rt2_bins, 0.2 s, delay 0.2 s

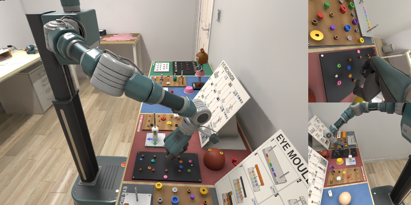R 503 -319 26, 3 33 -94, -79 -57 -22, 9, tips 18 30 107, 18 64 108, 6 43 74, -10 40 66, -21 40 59. Base. Camera 473 -872 615, -8 85 -52, 100 8 -4

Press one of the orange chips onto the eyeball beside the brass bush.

0 132 126 126 105 131 125 231 128 128 128 128 128 128 128 128 128 128 128 128 128 128 128 128 128 128
